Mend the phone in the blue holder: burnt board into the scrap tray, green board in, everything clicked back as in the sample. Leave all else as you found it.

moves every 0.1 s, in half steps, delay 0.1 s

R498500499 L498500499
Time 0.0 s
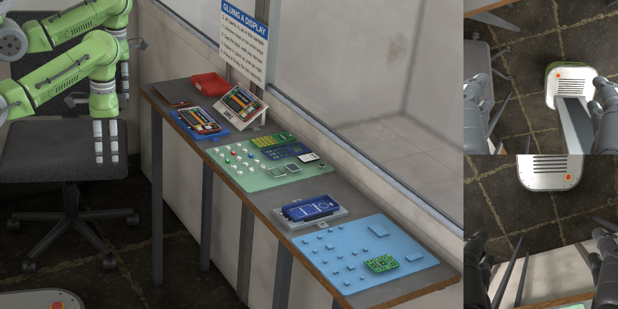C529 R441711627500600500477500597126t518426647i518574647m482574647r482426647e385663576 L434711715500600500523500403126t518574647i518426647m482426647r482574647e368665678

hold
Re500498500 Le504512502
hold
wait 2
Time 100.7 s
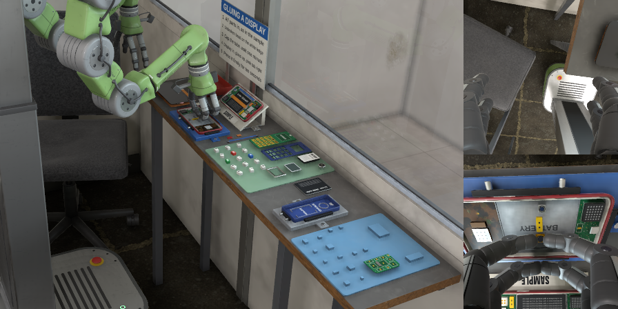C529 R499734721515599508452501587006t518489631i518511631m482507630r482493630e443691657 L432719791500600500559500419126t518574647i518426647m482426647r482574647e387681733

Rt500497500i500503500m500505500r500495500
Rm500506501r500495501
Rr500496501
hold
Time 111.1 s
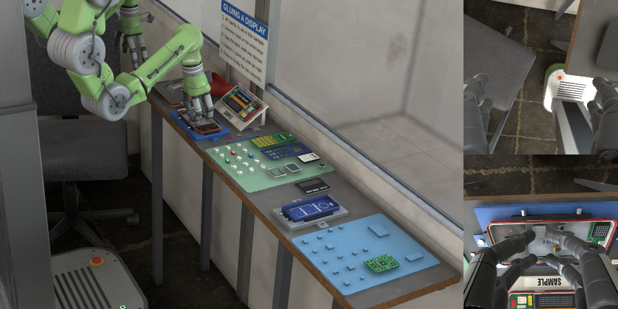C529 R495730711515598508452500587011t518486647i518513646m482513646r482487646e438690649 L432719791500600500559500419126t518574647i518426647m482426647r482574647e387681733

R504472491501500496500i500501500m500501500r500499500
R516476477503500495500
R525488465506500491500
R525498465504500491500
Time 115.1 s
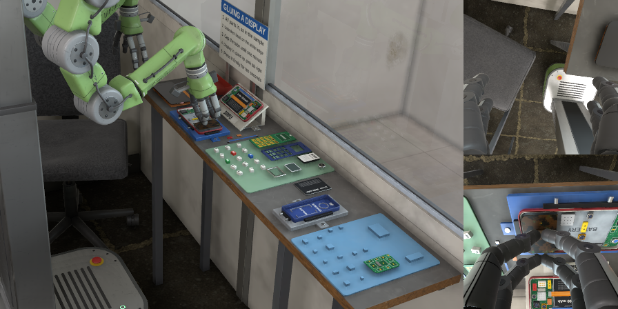C529 R501727704523597513451500587000t518493647i518509647m482506646r482494646e434690645 L432719791500600500559500419126t518574647i518426647m482426647r482574647e387681733

R498482508
R497468518
R498466541
R501472562
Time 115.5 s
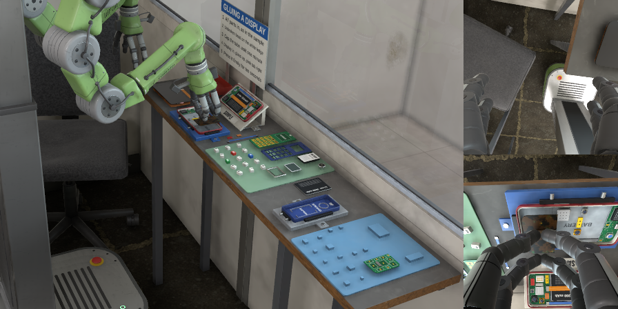C529 R501722707523596513451500587000t518493647i518509647m482506646r482494646e437689648 L432719790500600500559500419126t518574647i518426647m482426647r482574647e387681733

R502482583
R500492595
R499498601500498500500t500511495i500484493m500487494r500513494
R497498600t500513494i500482491m500484492r500516492
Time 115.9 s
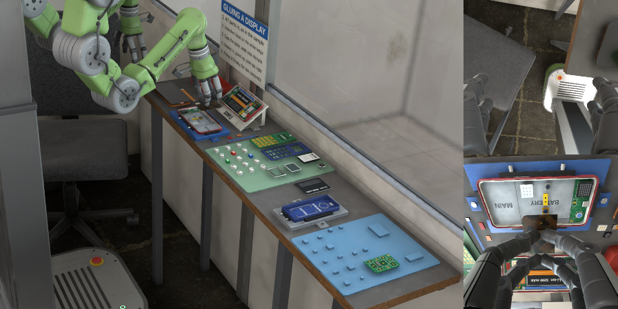C529 R501719725523597512451500587000t518493647i518509647m482506646r482494646e446687662 L432719791500600500559500419126t518574647i518426647m482426647r482574647e387681733

R497498600t500515493i500479489m500481490r500519490
R499498601t500517491i500476487m500478488r500522488
R499498601t500519490i500473485m500476486r500524486
R499498601t500520489i500471483m500474484r500526484
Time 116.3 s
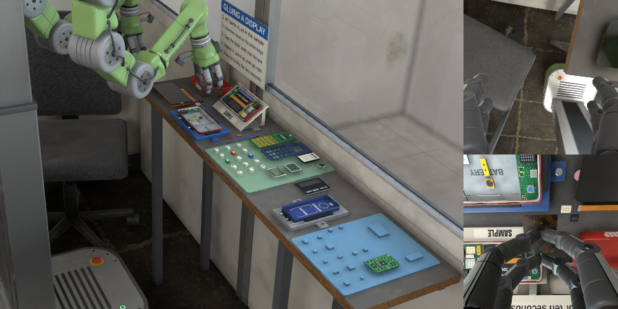C529 R501719748523597512451501587000t518493647i518509647m482505646r482495646e452682678 L432719791500600500559500419126t518574647i518426647m482426647r482574647e387681733

R499498599502498500500
R500498597i500471482
R501504587
R501510570
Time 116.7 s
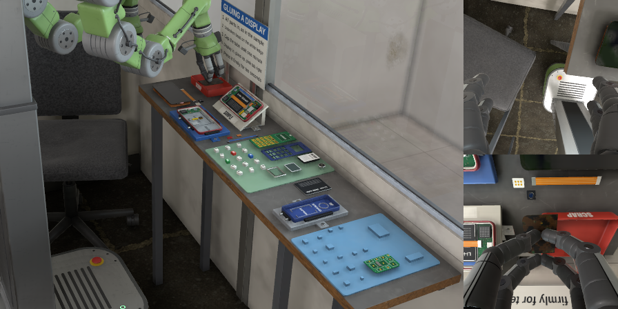C529 R501719767522597511450501587000t518493647i518509647m482505645r482495645e456676691 L432719791500600500559500419126t518574647i518426647m482426647r482574647e387681732

R500520548
R499526527
R499518510
hold
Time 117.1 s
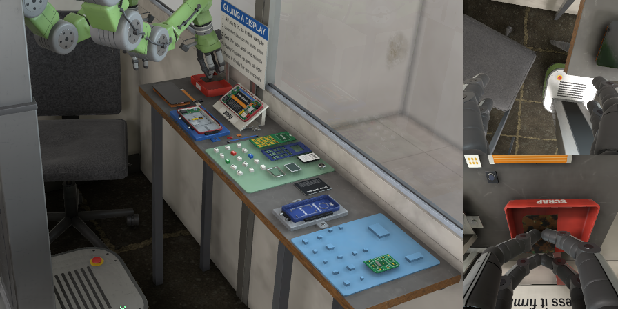C529 R501724779522597512450501587000t518493647i518509647m482505645r482495645e457670700 L431719791500600500559500419126t518574647i518426647m482426647r482574647e387681732

Rt500515492i500478488m500481490r500519490
Rt500509496i500486494m500489495r500511495
hold
Ri500486493
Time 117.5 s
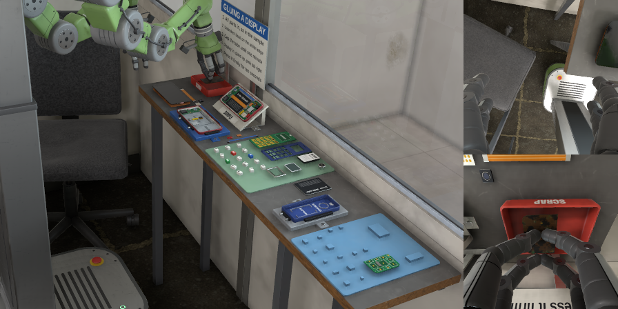C529 R501724779522597512450500587000t518493647i518509647m482505646r482495646e458670700 L431719791500600500559500419126t518574647i518426647m482426647r482574647e387681732

R500504498r500512494
R501514502502502500500
R501520502
R500522500500502500500
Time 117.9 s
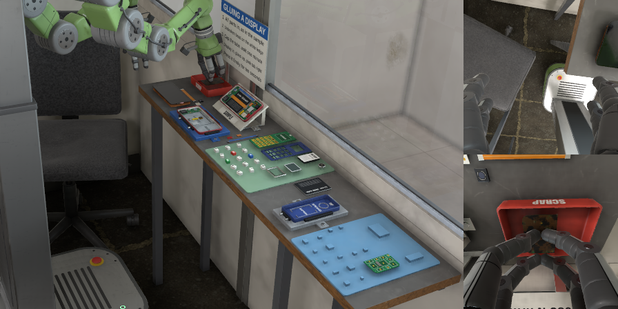C529 R502727780522597513451500587000t518493647i518509647m482506646r482494646e458670701 L431719791500600500559500419126t518574647i518426647m482426647r482574647e387681732

R500520498
R499516498
R499512496
R499508498
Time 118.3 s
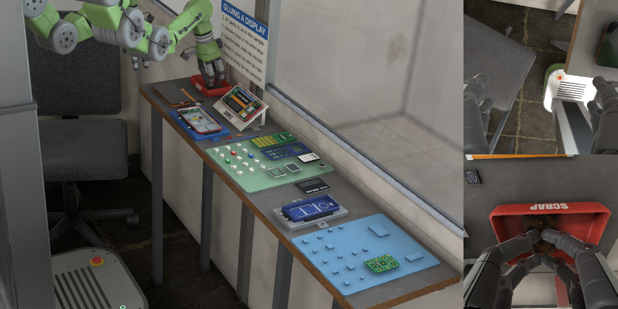C529 R502731780522597512451500587000t518493647i518509647m482506646r482494646e458670701 L432719791500600500559500419126t518574647i518426647m482426647r482574647e387681732

Rt500508496i500488494m500490495r500510495
Rt500502498i500494497m500497498r500503498
Rt500496499i500502499m500505500r500495500
Rt500493500i500505500m500508501r500492501
